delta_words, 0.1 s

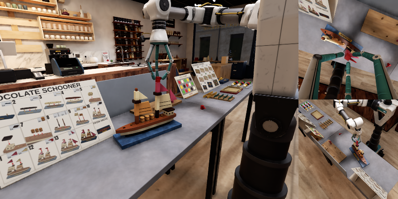R 39 111 704, -3 100 -1, 81 3 58, 34, tips 0 -23 199, 20 12 199, -20 12 199. Base. Camera 386, -1 30 95, 100 3 0

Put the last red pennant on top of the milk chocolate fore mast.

R right 4 up 29 away 3 cw 3 open 1t500500500i499500500m500500500 B500500500
